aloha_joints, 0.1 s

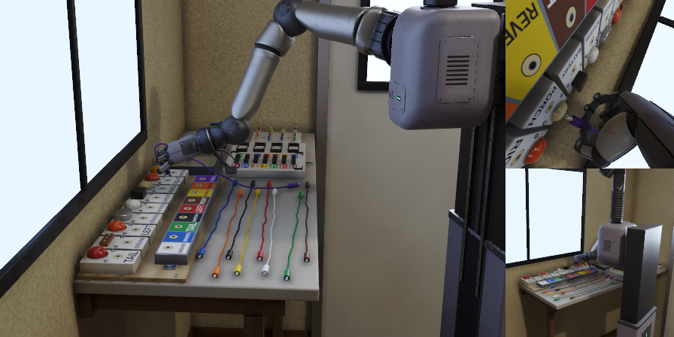R joints 109 52 14 97 -28 48 -94, 561 -376 83, 59 -65 -48, 76 65 4, 1, tips 14 28 90, 21 46 92, 5 37 53, -9 36 47. Torso joints 828. Base. Camera 586 1248 543, -14 -95 -28, -99 15 0
[1.910, 0.914, 0.239, 1.694, -0.492, 0.833, -1.640, 0.01, 0.014, 0.028, 0.090, 0.021, 0.046, 0.092, 0.005, 0.037, 0.053, -0.009, 0.036, 0.047, 0.828, 0.000, 0.000, 0.000]

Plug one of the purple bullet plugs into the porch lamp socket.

[1.825, 0.888, 0.270, 1.629, -0.518, 0.845, -1.593, 0.00, 0.016, 0.036, 0.086, 0.017, 0.039, 0.087, 0.005, 0.038, 0.052, -0.009, 0.036, 0.047, 0.828, 0.000, 0.000, 0.000]
